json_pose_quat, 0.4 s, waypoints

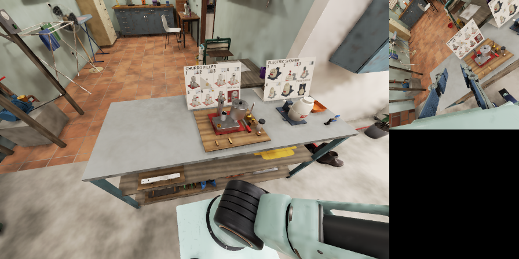R 272 -21 673, 75 0 -66, -29 -89 -34, 40. Base. Camera -4 120 656, 64 -12 -75, -19 -98 0
{"arm": {"position": [0.272, -0.021, 0.673], "rotation": [0.096, -0.886, 0.209, -0.403], "gripper": 0.040}, "base": [0.000, 0.000, 0.000]}

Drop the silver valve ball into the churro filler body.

{"arm": {"position": [0.345, -0.098, 0.561], "rotation": [0.049, -0.881, 0.283, -0.376]}}
